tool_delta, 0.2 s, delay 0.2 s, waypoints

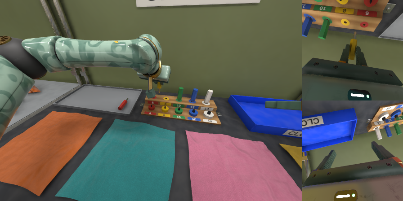R 409 186 232, -7 58 81, -100 -8 -3, 110. L 36 197 418, 26 68 68, -93 0 36, 20. Base. Head 20 36. Camera 316, 0 58 81, 100 0 0

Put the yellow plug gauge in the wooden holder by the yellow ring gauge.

R500500501500500500500 L504481506501503504480 B500500500 E499504
